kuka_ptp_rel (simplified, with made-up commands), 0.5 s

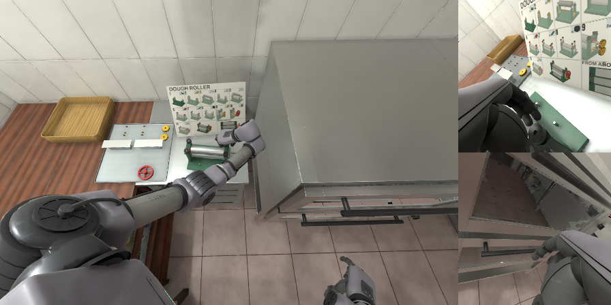R joints -15 6 125 4 -74 4, 390 -290 218, 0 0 -100, 100 0 0, 62, tips 15 -6 124, 25 99 125, 5 44 74, -11 40 66, -27 37 59. L joints 33 -1 46 -35 -94 115, 533 364 147, 1 0 -100, 38 -92 0, 37, tips 15 -21 124, 23 -72 125, 5 -73 125, -12 -41 60, -28 -40 54. Torso joints 746. Base. Head 43 63. Camera 206 43 939, 33 31 -89, 68 -73 0

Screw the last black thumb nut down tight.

R: GRIP(62.5)
L: PTP_REL {A1 -0.60, A2 0.11, A3 0.99, A4 0.04, A5 -0.28, A6 -0.30}
L: GRIP(35.5)
L: SET_thumb({thumb_x 0.0, thumb_y -1.7, thumb_z 1.0})
L: SET_index({index_x -0.6, index_y 1.2, index_z 0.5})
L: SET_middle({middle_x 0.0, middle_y 1.8, middle_z 0.5})
L: SET_ring({ring_x 0.2, ring_y 1.6, ring_z 3.4})
L: SET_little({little_x 0.3, little_y 1.2, little_z 4.3})
